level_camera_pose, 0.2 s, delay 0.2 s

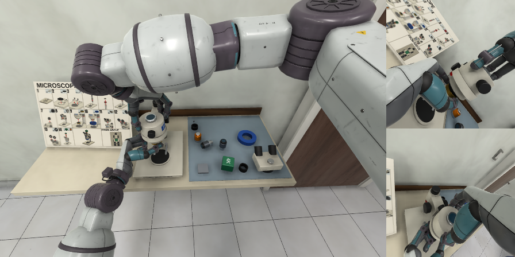R -146 372 448, -1 100 2, 70 -1 71, 80, tips 22 6 154, 34 106 155, 10 107 155. L -151 481 447, 82 4 57, 57 1 -82, 25, tips 22 -26 153, 23 -87 155, 9 -56 79. Base. Head -3 43. Camera 1346, 0 68 73, 100 0 0
R463593362499600502570499571080t500500500i500500500m500500500 L462620362582504557557501418025t500500500i500500500m500500500 B500500500 E500500

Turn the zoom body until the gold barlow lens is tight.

R463593362501600501573499569065t502518500i499490500m500488499 L463620362582505556556501417010t501481496i502520495m500501501
